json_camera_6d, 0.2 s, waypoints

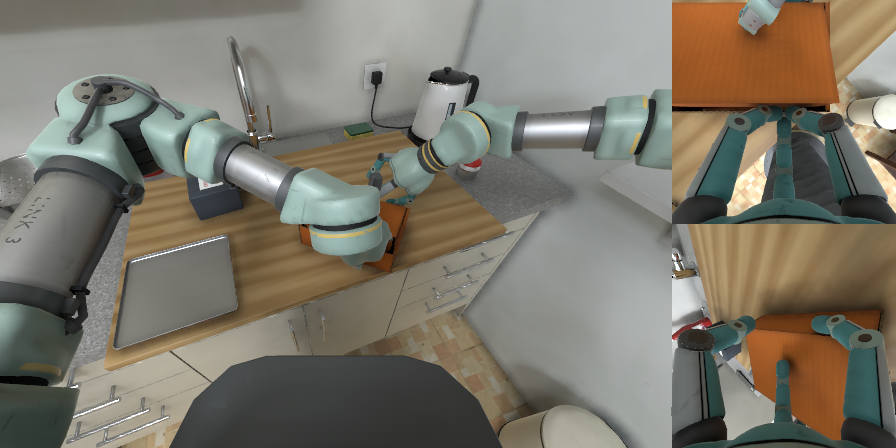R 93 -72 623, -52 31 79, 20 95 -24, 70, tips 0 -44 146, 38 22 147, -37 19 146. L 58 40 527, 21 20 96, 96 -23 -16, 4, tips 0 10 147, 8 -5 147, -9 -5 147. Base. Head 0 47. Camera 526, 0 -68 -73
{"right": {"position": [0.093, -0.072, 0.623], "rotation": [0.829, -0.032, 0.558, 0.198, 0.950, -0.240], "gripper": 0.070, "thumb": [0.000, -0.044, 0.146], "index": [0.038, 0.022, 0.147], "middle": [-0.037, 0.019, 0.146]}, "left": {"position": [0.058, 0.040, 0.527], "rotation": [-0.191, -0.952, 0.239, 0.960, -0.233, -0.158], "gripper": 0.004, "thumb": [0.000, 0.010, 0.147], "index": [0.008, -0.005, 0.147], "middle": [-0.009, -0.005, 0.147]}, "base": [0.000, 0.000, 0.000], "head": [-0.001, 0.819]}

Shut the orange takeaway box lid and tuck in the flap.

{"right": {"position": [0.093, -0.069, 0.625], "rotation": [0.831, -0.037, 0.555, 0.203, 0.949, -0.241], "gripper": 0.077, "thumb": [0.000, -0.045, 0.146], "index": [0.037, 0.022, 0.146], "middle": [-0.041, 0.032, 0.146]}, "left": {"position": [0.057, 0.040, 0.525], "rotation": [-0.192, -0.952, 0.240, 0.960, -0.233, -0.158], "gripper": 0.005, "thumb": [0.000, 0.012, 0.148], "index": [0.008, -0.006, 0.147], "middle": [-0.008, -0.005, 0.147]}, "base": [0.000, 0.000, 0.000], "head": [-0.003, 0.818]}
